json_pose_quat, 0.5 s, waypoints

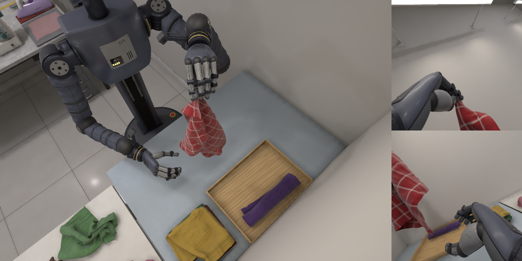R 589 -36 987, 41 87 -27, 90 -34 27, 60, tips 15 9 125, 21 84 125, 4 84 126, -13 84 121, -28 87 110. L 624 67 1375, 70 -43 -57, -49 30 -82, 0, tips 14 -54 120, 22 -48 125, 2 -47 125, -13 -47 122, -28 -49 110. Base. Camera 936 -92 1835, -44 20 -88, 54 84 -8
{"right": {"position": [0.589, -0.036, 0.987], "rotation": [0.246, -0.607, -0.517, -0.551], "gripper": 0.060, "thumb": [0.015, 0.009, 0.125], "index": [0.021, 0.084, 0.125], "middle": [0.004, 0.084, 0.126], "ring": [-0.013, 0.084, 0.121], "little": [-0.028, 0.087, 0.110]}, "left": {"position": [0.624, 0.067, 1.375], "rotation": [0.226, -0.434, 0.774, -0.402], "gripper": 0.000, "thumb": [0.014, -0.054, 0.120], "index": [0.022, -0.048, 0.125], "middle": [0.002, -0.047, 0.125], "ring": [-0.013, -0.047, 0.122], "little": [-0.028, -0.049, 0.110]}, "base": [0.000, 0.000, 0.000]}

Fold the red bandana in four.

{"right": {"position": [0.602, -0.026, 0.998], "rotation": [0.325, -0.561, -0.398, -0.650], "ring": [-0.013, 0.085, 0.121], "little": [-0.028, 0.086, 0.110]}, "left": {"position": [0.629, 0.040, 1.405], "rotation": [0.226, -0.434, 0.773, -0.403], "thumb": [0.019, -0.077, 0.105], "index": [0.019, -0.030, 0.116], "middle": [0.005, -0.037, 0.119]}}
